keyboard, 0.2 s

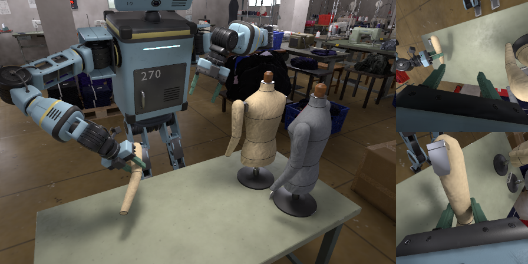R -224 546 751, 50 80 34, 85 -53 0, 38. L 16 309 870, -36 92 -17, 93 37 3, 75. Base. Camera 733, 0 47 88, 100 0 0

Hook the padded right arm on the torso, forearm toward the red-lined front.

R> d19 r23 w23 i15 e16 j3 x38 L> a24 f2 k12 e19 j1
